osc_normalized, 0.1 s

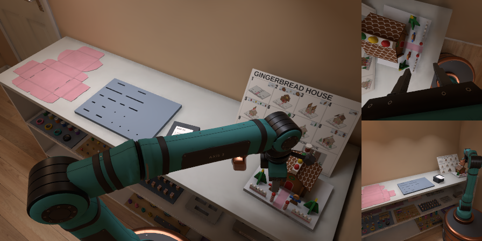R 307 -405 179, 1 -12 -99, -100 -10 0, 57. Camera -227 -277 959, 66 21 -72, 25 -97 -5

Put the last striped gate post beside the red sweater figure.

[-0.109, 0.104, 0.065, 0.019, 0.003, 0.000, -0.28]
